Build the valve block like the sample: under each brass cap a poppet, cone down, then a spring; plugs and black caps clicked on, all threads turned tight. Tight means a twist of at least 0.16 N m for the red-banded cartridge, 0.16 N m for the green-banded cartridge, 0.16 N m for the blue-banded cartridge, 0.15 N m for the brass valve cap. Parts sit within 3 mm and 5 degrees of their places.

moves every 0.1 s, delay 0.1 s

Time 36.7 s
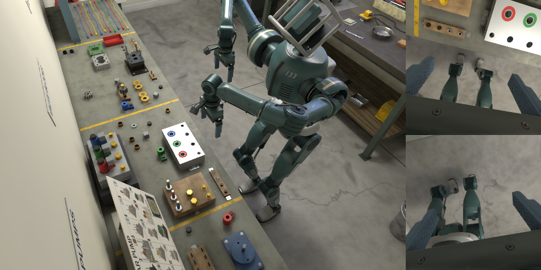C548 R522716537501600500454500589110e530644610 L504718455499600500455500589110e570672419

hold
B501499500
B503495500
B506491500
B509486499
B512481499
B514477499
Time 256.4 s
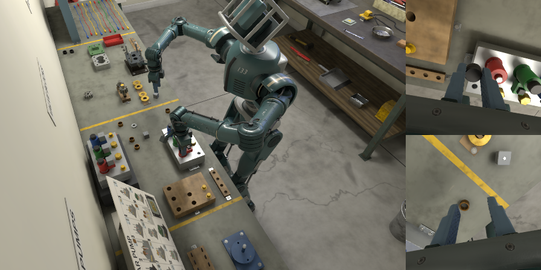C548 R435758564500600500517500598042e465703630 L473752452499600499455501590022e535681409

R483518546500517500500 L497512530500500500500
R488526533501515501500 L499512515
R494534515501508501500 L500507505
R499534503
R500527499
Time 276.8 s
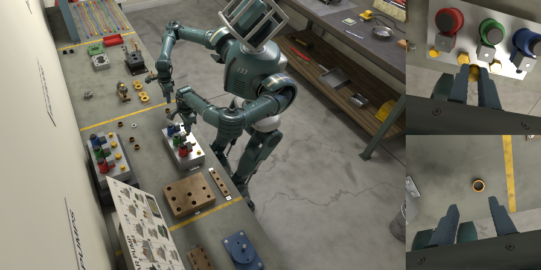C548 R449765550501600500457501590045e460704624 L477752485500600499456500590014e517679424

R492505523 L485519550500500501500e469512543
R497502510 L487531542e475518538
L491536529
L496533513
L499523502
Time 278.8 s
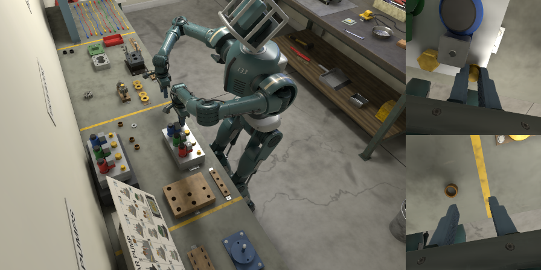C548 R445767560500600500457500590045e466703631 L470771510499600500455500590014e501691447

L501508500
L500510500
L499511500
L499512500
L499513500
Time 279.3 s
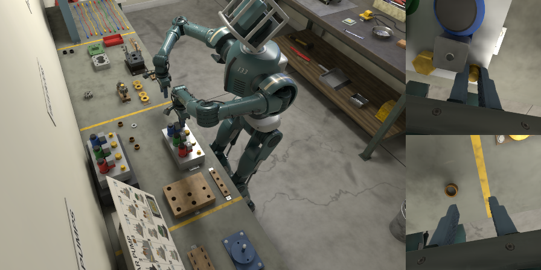C548 R445767560500600500457500590045e466703631 L470774511499600500455499589014e501692447

R499501500500500500500 L500512500
L500505500
L500498500
L500496500
R500499500
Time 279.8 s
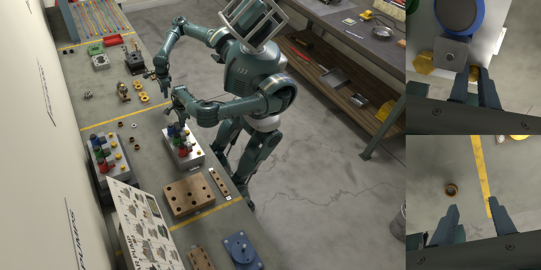C548 R445767561500600500457500590045e466703631 L470774511499600500455500589014e501693447

hold
hold
L500496500500500500536
Le500494501
hold
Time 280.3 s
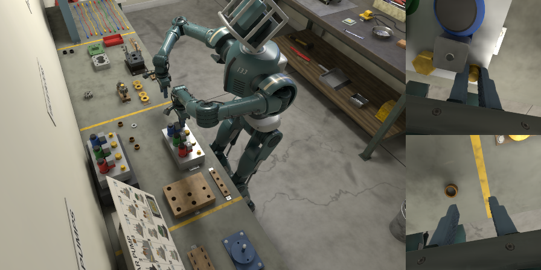C548 R444767560500600500457500590045e466703631 L470773511499600500455499589018e501692446

L500501500
hold
hold
L501498500
L500484500
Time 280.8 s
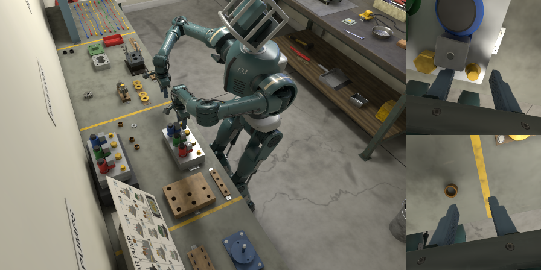C548 R445767561500600500457500590045e466703631 L470773511499600500455500590050e501691447

L502470497
L515469485
L529475472
L537483463e527483459
L540488459500500499500e532485458
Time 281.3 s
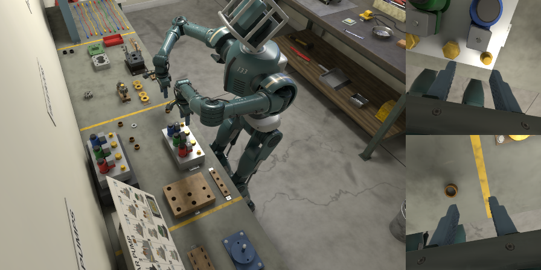C548 R445767561500600500457500590045e466703631 L476760504498600500455499590050e506683438

L542492459e536487459
L542494459
L542495458
L543495458500500499500
L543496458
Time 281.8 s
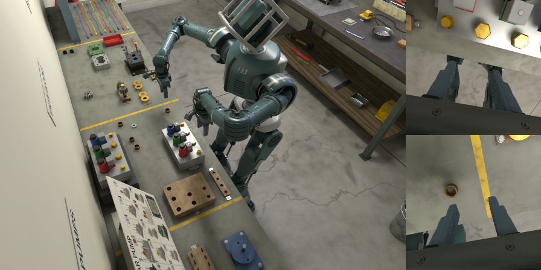C548 R445767560500600500457500590045e466703632 L498755482498600500456499590050e527678416

L542497458500500499500
L536498463e562506476
L520499480500500499500
L506500494
hold
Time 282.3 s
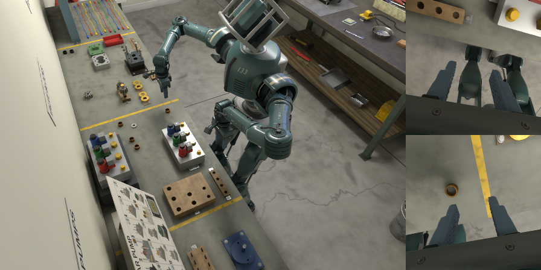C548 R445767560500600500457500590045e466703631 L517754463499600501456499590050e557680401

hold
hold
hold
hold
hold
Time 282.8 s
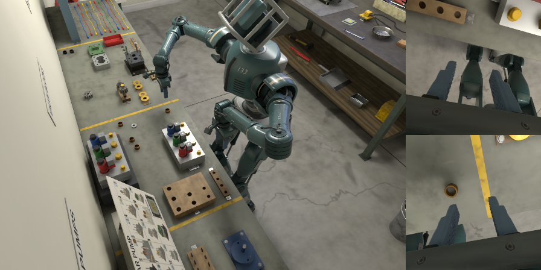C548 R445767560500600500457500590045e466703631 L517754463500600500456500590050e557680401

hold
hold
hold
hold
hold
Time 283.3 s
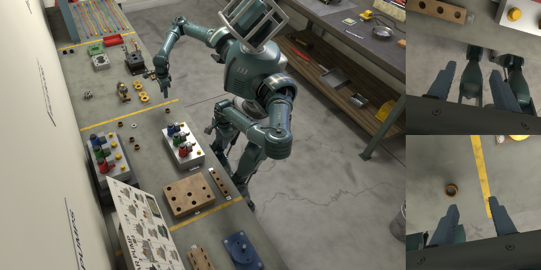C548 R445767560500600500457500590045e466703631 L517754463500600500455500590050e557680401

done
